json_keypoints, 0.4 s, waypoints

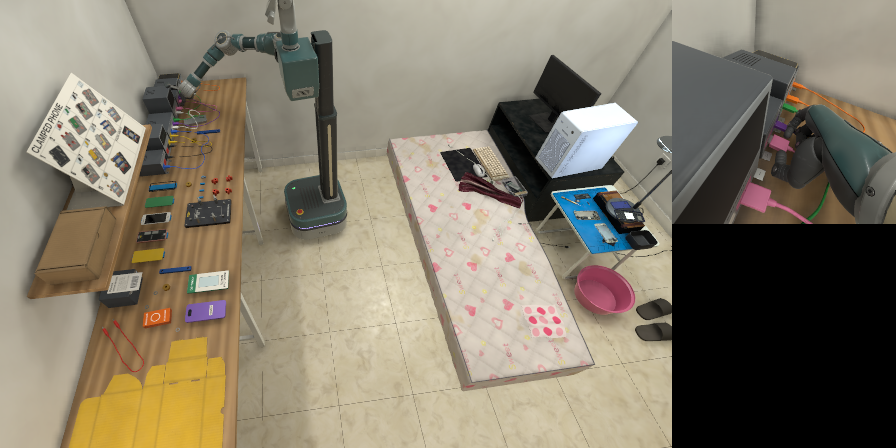R 677 -415 26, 39 -16 -91, -13 -99 11, 12, tips 18 29 107, 18 66 109, 6 45 62, -10 43 56, -22 42 51. Base. Camera 254 1627 1305, -14 -58 -80, -97 25 -1
{"arm": {"points": [630.3, -396.7, 134.9, 679.3, -399.8, 24.3, 675.2, -431.0, 27.9], "thumb": [18.0, 28.9, 107.1], "index": [17.9, 66.3, 109.1], "middle": [6.3, 44.8, 62.4], "ring": [-10.3, 42.7, 55.9], "little": [-21.9, 41.7, 50.8]}, "base": [0.0, 0.0, 0.000]}

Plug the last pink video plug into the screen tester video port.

{"arm": {"points": [622.4, -392.6, 137.7, 663.9, -400.1, 24.2, 660.3, -431.6, 29.6], "thumb": [18.0, 27.1, 107.5], "index": [16.9, 66.3, 108.1], "middle": [6.3, 43.8, 70.7], "ring": [-10.2, 40.7, 63.8], "little": [-21.1, 39.8, 57.2]}, "base": [-0.2, 0.0, -0.001]}
